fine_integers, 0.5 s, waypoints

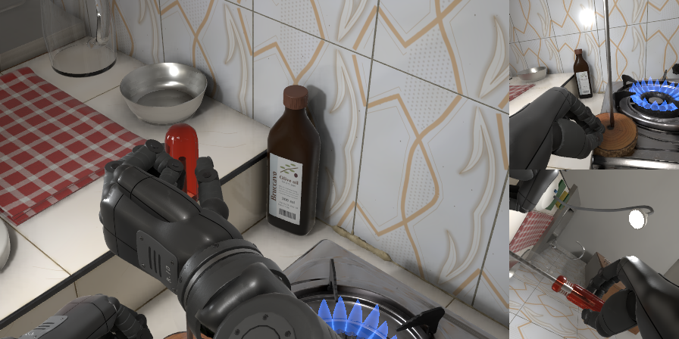R 718 133 276, 87 48 -2, -48 88 3, 17, tips 15 30 124, 23 63 125, 6 63 125, -10 43 56, -22 41 51. L 690 167 31, 49 -42 -76, -87 -32 -38, 0, tips 14 -42 123, 22 -51 126, 4 -50 125, -13 -51 122, -28 -53 109. Base. Camera 387 -188 626, 63 47 -61, 60 -80 0
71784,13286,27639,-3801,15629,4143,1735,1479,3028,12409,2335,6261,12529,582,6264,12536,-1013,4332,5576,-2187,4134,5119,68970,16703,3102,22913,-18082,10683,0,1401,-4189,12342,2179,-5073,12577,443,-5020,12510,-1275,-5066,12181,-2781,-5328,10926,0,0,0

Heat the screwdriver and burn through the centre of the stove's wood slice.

71763,13295,27577,-3818,15654,4121,236,1705,5521,11516,2122,4994,12145,513,5004,11950,-1013,4332,5576,-2187,4134,5119,68942,16666,2657,22916,-18081,10681,0,1431,-4393,12282,2092,-4824,12533,443,-5010,12503,-1274,-5056,12175,-2781,-5328,10926,-1,0,0
